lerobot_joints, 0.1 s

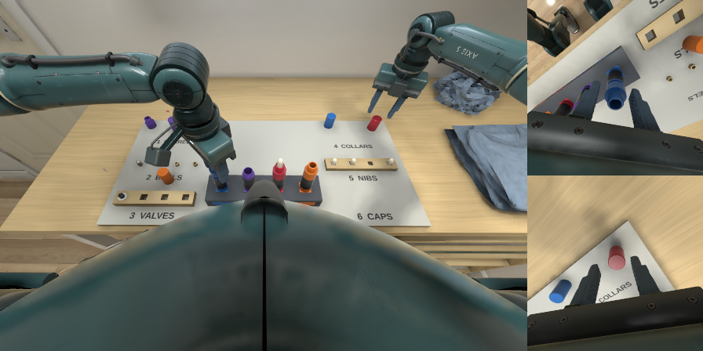R joints 84 41 -90 58 -92 85 -138, 587 -348 80, 0 0 -100, -42 -91 0, 46. L joints 87 38 -89 125 87 -90 -141, 344 102 123, 1 -1 -100, 74 67 0, 44. Torso joints 366. Base. Head 0 57. Camera 99 0 480, 54 0 -84, 0 -100 0
{"right_j1.pos": 84.1, "right_j2.pos": 41.0, "right_j3.pos": -89.7, "right_j4.pos": 58.0, "right_j5.pos": -91.7, "right_j6.pos": 84.6, "right_j7.pos": -137.8, "right_grip.pos": 42, "left_j1.pos": 87.3, "left_j2.pos": 37.6, "left_j3.pos": -89.1, "left_j4.pos": 124.6, "left_j5.pos": 87.5, "left_j6.pos": -90.1, "left_j7.pos": -140.6, "left_grip.pos": 40, "t1.pos": 366.3, "forward.pos": 0.0, "left.pos": 0.0, "turn_left.pos": 0.0, "pan.pos": 0.1, "tilt.pos": 57.2}

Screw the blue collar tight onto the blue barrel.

{"right_j1.pos": 84.1, "right_j2.pos": 41.0, "right_j3.pos": -89.7, "right_j4.pos": 58.0, "right_j5.pos": -91.7, "right_j6.pos": 84.6, "right_j7.pos": -137.8, "right_grip.pos": 42, "left_j1.pos": 86.6, "left_j2.pos": 37.4, "left_j3.pos": -88.2, "left_j4.pos": 124.7, "left_j5.pos": 87.1, "left_j6.pos": -91.0, "left_j7.pos": -113.4, "left_grip.pos": 40, "t1.pos": 366.3, "forward.pos": -0.2, "left.pos": -0.1, "turn_left.pos": 0.0, "pan.pos": 0.2, "tilt.pos": 57.2}
